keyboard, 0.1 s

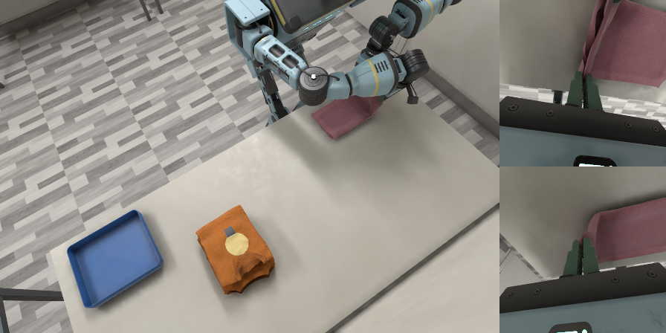R 439 913 699, -9 98 17, -84 2 -54, 5. L 386 914 796, -5 99 -11, -85 -10 -52, 4. Base. Camera 999, -6 90 43, 100 7 0

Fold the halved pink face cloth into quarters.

R> a7 r6 s5 x2 L> a7 r6 s4 l1 x4
